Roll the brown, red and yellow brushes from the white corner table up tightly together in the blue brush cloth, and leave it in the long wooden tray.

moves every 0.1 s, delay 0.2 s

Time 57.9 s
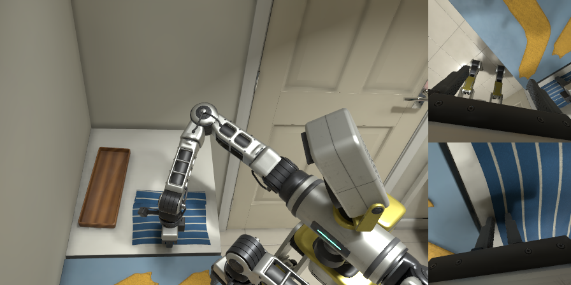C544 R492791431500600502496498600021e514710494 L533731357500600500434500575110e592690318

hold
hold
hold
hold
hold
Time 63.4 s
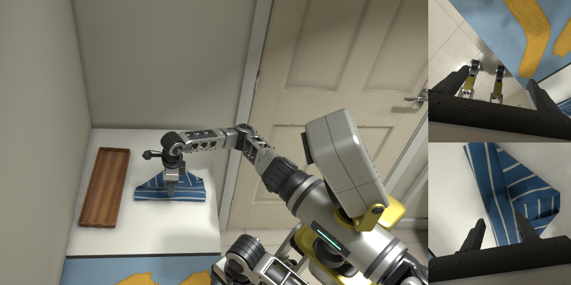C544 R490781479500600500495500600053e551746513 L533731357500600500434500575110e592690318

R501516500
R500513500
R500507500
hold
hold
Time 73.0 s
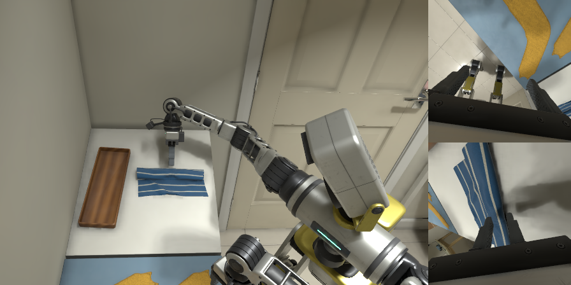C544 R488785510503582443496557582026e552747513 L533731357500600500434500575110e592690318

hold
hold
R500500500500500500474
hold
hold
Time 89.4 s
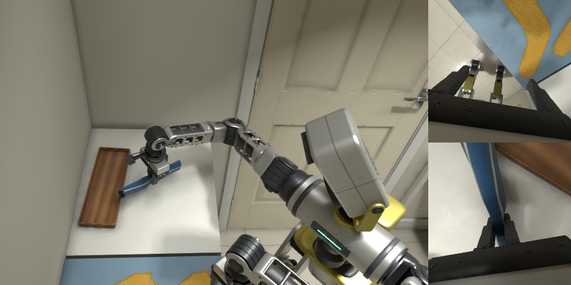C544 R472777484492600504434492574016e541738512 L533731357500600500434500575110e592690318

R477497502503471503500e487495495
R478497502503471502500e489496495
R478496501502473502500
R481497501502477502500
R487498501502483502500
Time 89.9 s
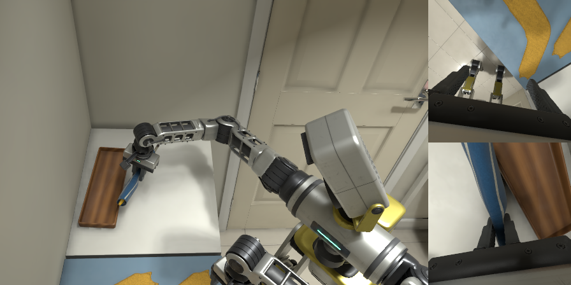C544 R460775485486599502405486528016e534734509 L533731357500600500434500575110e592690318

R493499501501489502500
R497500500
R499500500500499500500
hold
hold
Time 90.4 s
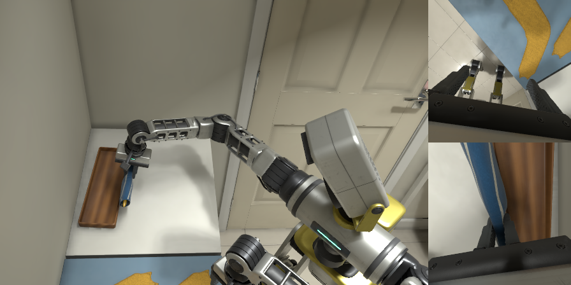C544 R453775485482598500402482501016e531731508 L533731357500600500434500575110e592690318

hold
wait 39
R494500495
R488502490
R479506485
R473512483
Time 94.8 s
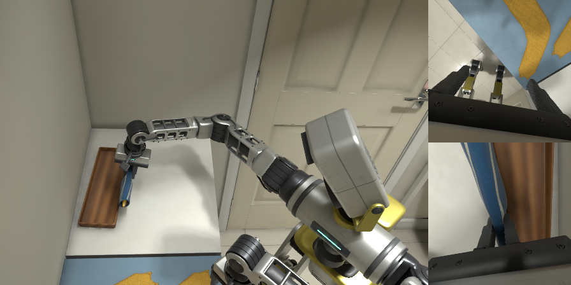C544 R452775485483598500402483501016e530730507 L533731357500600500434500575110e592690318

R473519487500499500500
R476524494
R479523498
R482518500e481482477
R486511501e486487481
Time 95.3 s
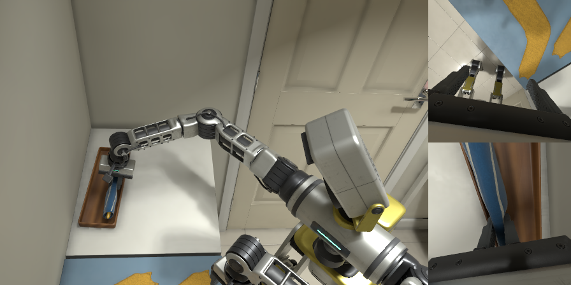C544 R440783478483599500401483501016e517718498 L533731357500600500434500575110e592690318

R490505501e491491486
hold
hold
hold
hold
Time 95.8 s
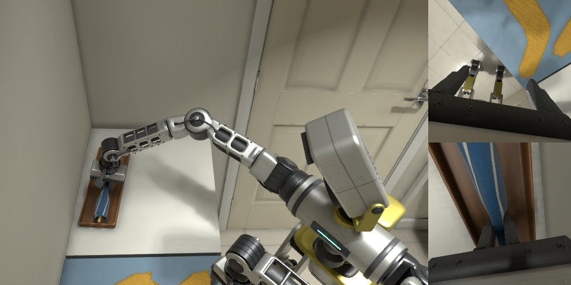C544 R433788478483599500401483501016e510712489 L533731357500600500434500575110e592690318

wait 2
R500498500500500500511
R500497500500500500528
R500497500
R500496500
R501492500
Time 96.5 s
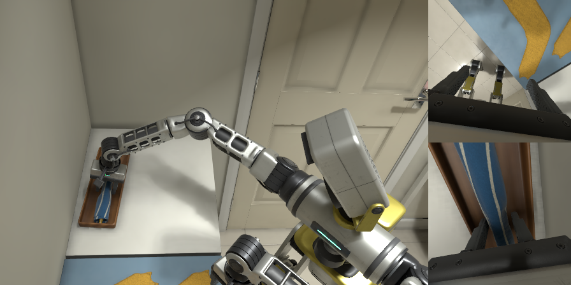C544 R433787478483599500402483501044e510712490 L533731357500600500434500575110e592690318

R502487500500501500497
R504482505499504500500
R504479510498509501497
R503483519495517502500
R501489527493524503497
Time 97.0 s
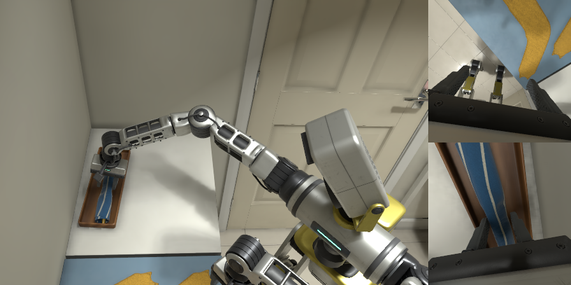C544 R434781479483598500402483505038e513712493 L533731357500600500434500575110e592690318

R500495533493528503500
R499498535493530503496
R499500536492531503500
R499500537492531504496
R498501537492531505500
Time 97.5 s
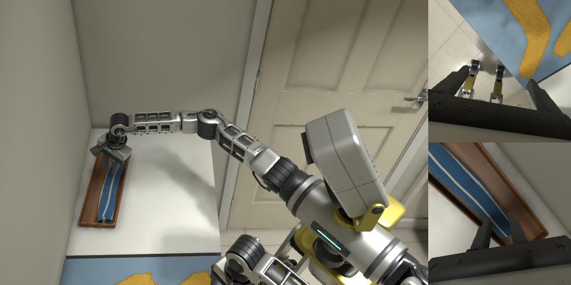C544 R434776495476597497417482552031e519720500 L533731357500600500434500575110e592690318

R498503537493531505496
R498505538493531506500
R499505538494531507500
R499506537495530506500
R499505534495527506500
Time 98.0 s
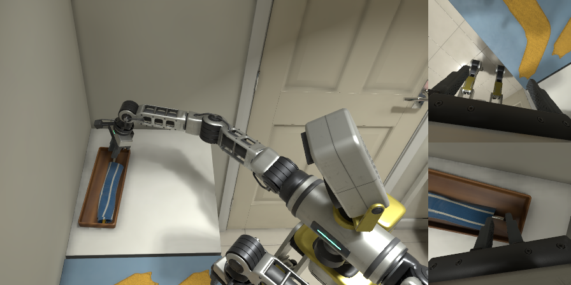C544 R433778516466594499462487592023e523728503 L533731357500600500434500575110e592690318

R499503525496520505500
R500502517498513503500
R499501508499506501500
hold
hold
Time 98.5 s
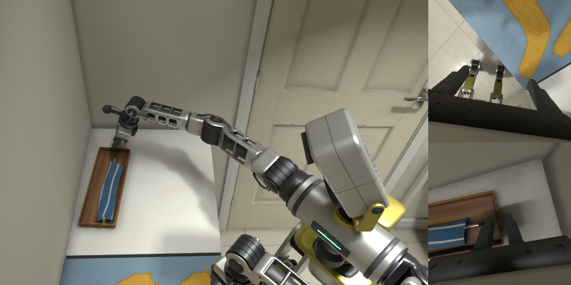C544 R433780530460591507501493600023e524730503 L533731357500600500434500575110e592690318

R500500500
R500501500
R501506500
R502511499
R502514499
R502514500
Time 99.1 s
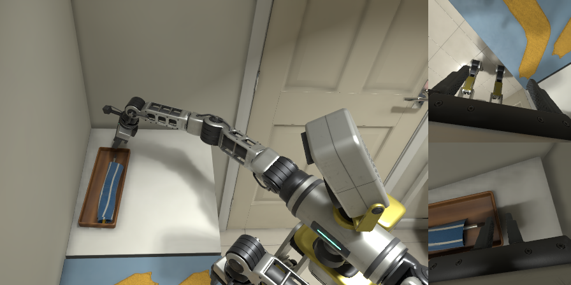C544 R433782530460591506501493600023e524730503 L533731357500600500434500575110e592690318

R502512500
R501510500
hold
R500501500501500500509
R500500498
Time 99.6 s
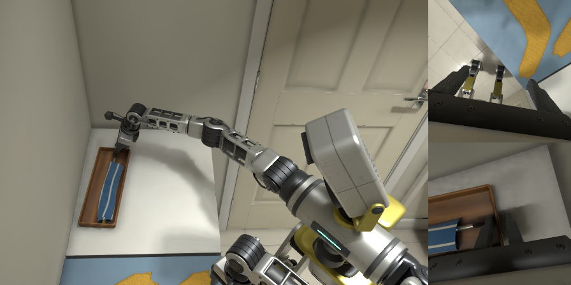C544 R434788530460591506501493600023e524733503 L533731357500600500434500575110e592690318

R500500497500500500513
R500499496
R500499494500500500511
R500500493
R500500493500500500510
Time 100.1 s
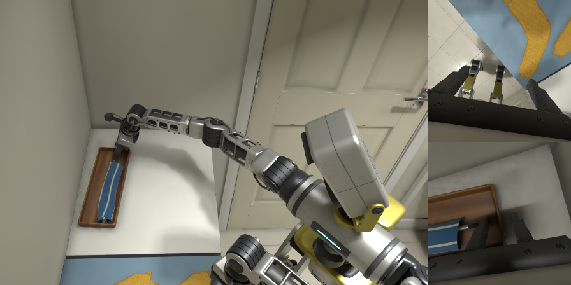C544 R434788528460591507501493600054e525733503 L533731357500600500434500575110e592690318

R500500493
R500500493500500500511
R500500494
R500499494
R500499494
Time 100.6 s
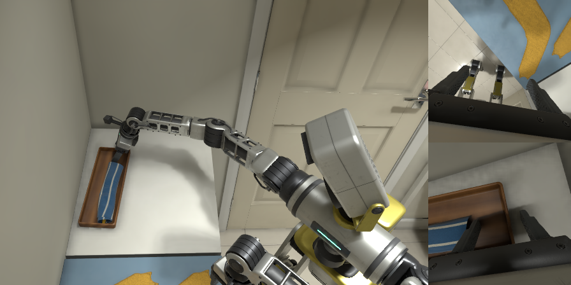C544 R434788524460591507501493600075e526734504 L533731357500600500434500575110e592690318

R500500495
hold
hold
hold
R500500499499500500508
R500499498500500500513
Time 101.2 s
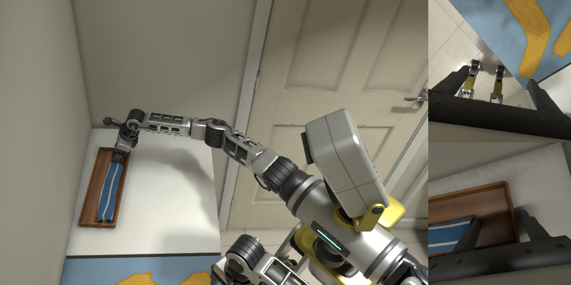C544 R434788522460591507501493600075e527735505 L533731357500600500434500575110e592690318

R501499497500500500500
R501500497
R501500497
hold
R500500498
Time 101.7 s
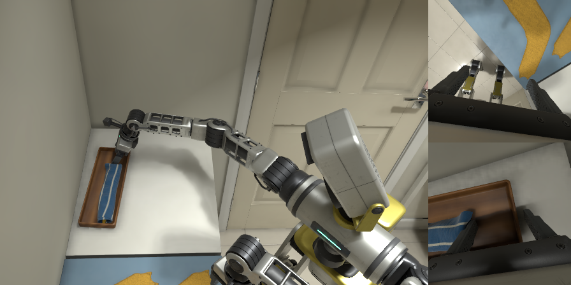C544 R434787521460591507501493600088e528735505 L533731357500600500434500575110e592690318

R500500499500500500503
hold
hold
hold
hold
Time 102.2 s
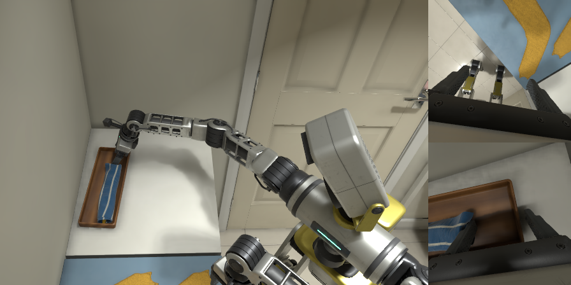C544 R434787520460591507501493600091e528735505 L533731357500600500434500575110e592690318

R500500504
R500499508
R501493512
R502487513500500500490
R504481505
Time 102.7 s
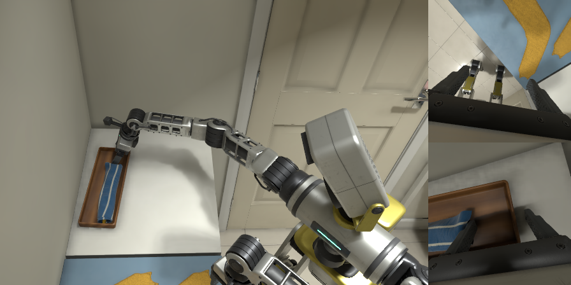C544 R434787523460591507501493600091e528735505 L533731357500600500434500575110e592690318

R505477493499500499489
R504482475499500497500
R502491460498501495488
R501497451498501494500
R502498448497500494490
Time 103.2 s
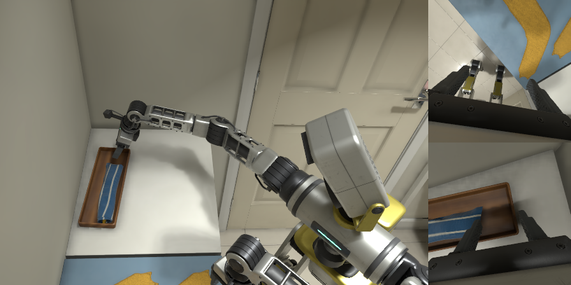C544 R436777518462592505501494600059e529734506 L533731357500600500434500575110e592690318

R502498447497500494500
R501499447497500494493
R501500447497500494500
R501501447497500495494
R501501447497500495500
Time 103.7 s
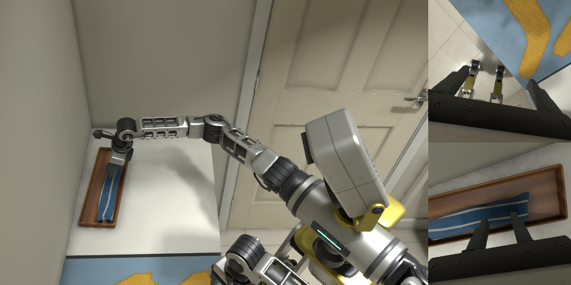C544 R438777490473596502501499600041e524728504 L533731357500600500434500575110e592690318

R502501447497499495493
R502502448498499495500
R501502448498500495496e477472469
R501502448497500494500
R502502451497500495500
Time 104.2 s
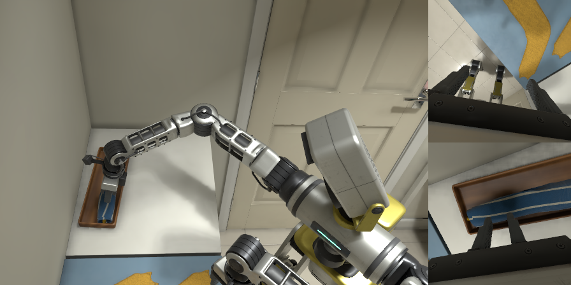C544 R439778461482598498501502600024e514711494 L533731357500600500434500575110e592690318

R501501462498499497500
R501501476499499498500
R500500489499500499500
hold
R500500500
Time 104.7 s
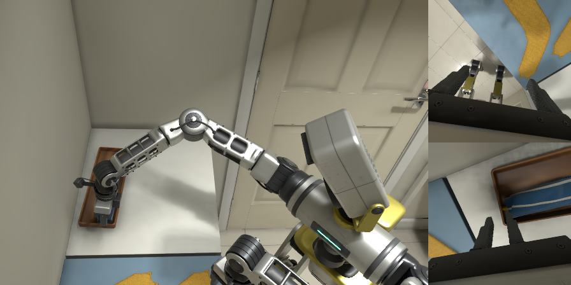C544 R440779441489599495501505600024e505703479 L533731357500600500434500575110e592690318

R500500500
R500501500
R499505500
R498510500
R498512500
R499513500e496498492
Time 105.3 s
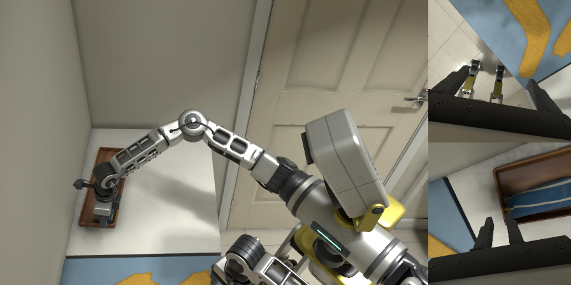C544 R439780441489599495501505600024e505703478 L533731357500600500434500575110e592690318

R500511500
R500507500
R500504500
hold
hold
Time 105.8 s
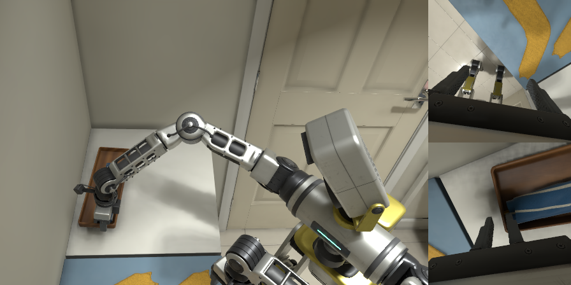C544 R439785441489599495501505600024e504703475 L533731357500600500434500575110e592690318

hold
R499501500
R498503500
R497503500
R498502500
R500501501
R500501502
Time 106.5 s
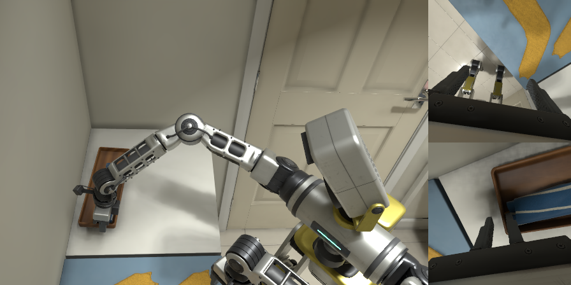C544 R438786440489599495501505600024e503704474 L533731357500600500434500575110e592690318

R500502503
R500502505
R500501506500500500504
R500502506
R500502504500500499504
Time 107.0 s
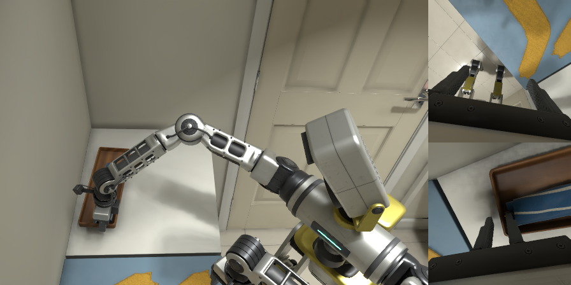C544 R438786442489599495501505600024e503704475 L533731357500600500434500575110e592690318

R500502503
hold
hold
hold
hold
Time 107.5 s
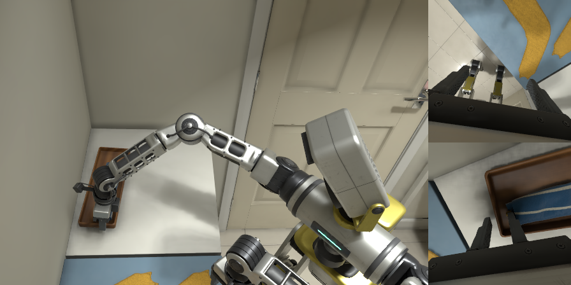C544 R438787443490599495501505600031e503705475 L533731357500600500434500575110e592690318

R500499500
R500497499501500500500
R498497494e498494492
R497498490e496495488
R497502492e497498490
R498506496e498501494
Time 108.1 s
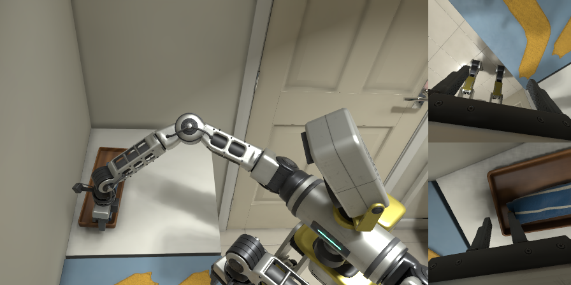C544 R437785442490599496501505600032e503703474 L533731357500600500434500575110e592690318

R498507498
R499507499
R500505502
R500502504
R500501507
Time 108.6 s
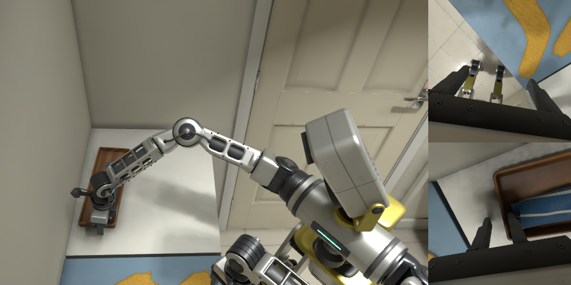C544 R437789440490599496501504600032e502704470 L533731357500600500434500575110e592690318

R500500508
R500500508
R500500506
R500500504
hold
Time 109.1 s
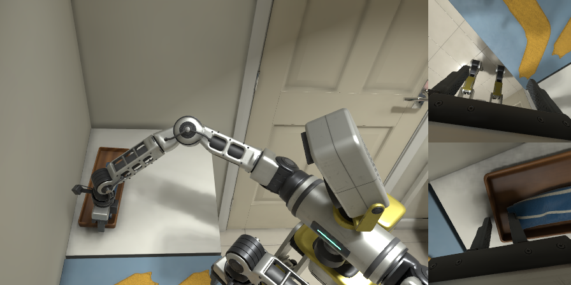C544 R437789444490599495501505600032e502704472 L533731357500600500434500575110e592690318

hold
hold
R500499497
R500496493499500500500
R500488492
R502480493500500500512
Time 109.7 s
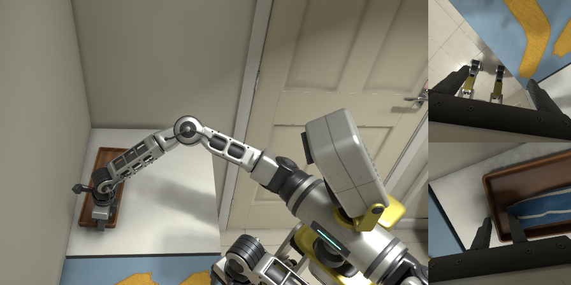C544 R437789443490599495501505600032e503704473 L533731357500600500434500575110e592690318

R509473497500500500500
R518471501500500500513
R529474505
R539479507500500500513e524503542
R542482507500500499500e525526546
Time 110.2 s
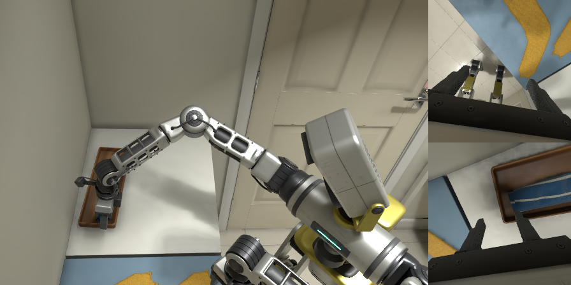C544 R442776442489599495501505600057e506699478 L533731357500600500434500575110e592690318

R541484506500500499510e523552542
R540485506e520573531
R540484506e518573517
R535485508
R528490508
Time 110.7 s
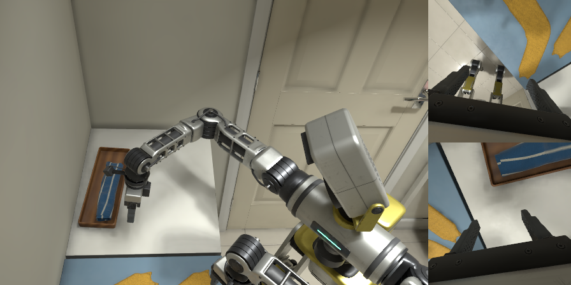C544 R464766445489599494500506600080e518719499 L533731357500600500434500575110e592690318

R517494505
R507498503
hold
R500500500500501500500
hold
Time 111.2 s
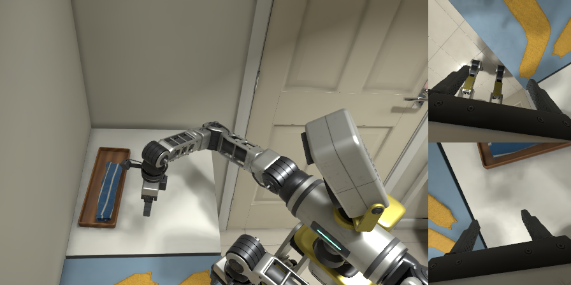C544 R474762448489599495501505600080e523735501 L533731357500600500434500575110e592690318

R500501500500500500500
hold
hold
hold
hold
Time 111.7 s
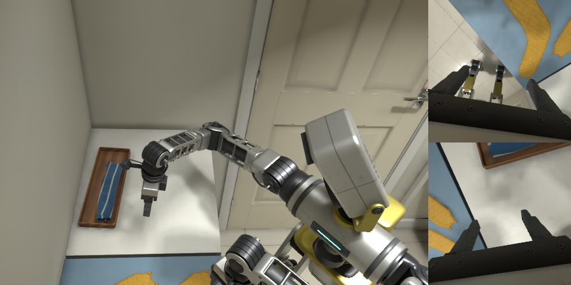C544 R474762448489599495501505600080e523735501 L533731357500600500434500575110e592690318

hold
hold
hold
hold
hold
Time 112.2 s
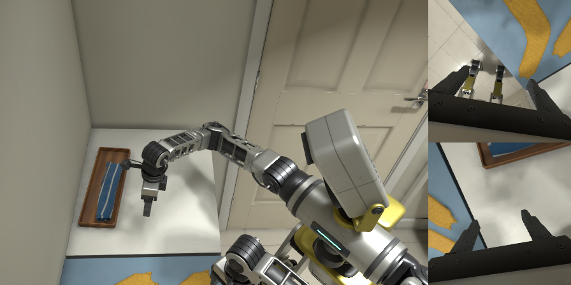C544 R474762448489599495501505600080e523735501 L533731357500600500434500575110e592690318

hold
hold
hold
hold
hold
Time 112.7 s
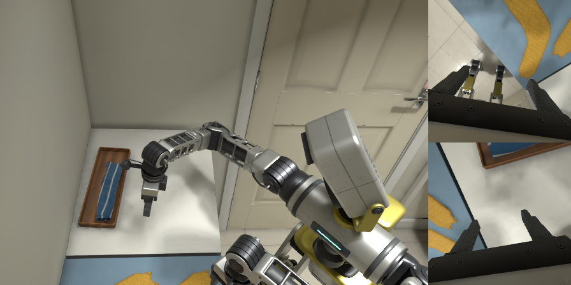C544 R474762448489599495501505600080e523735501 L533731357500600500434500575110e592690318

done
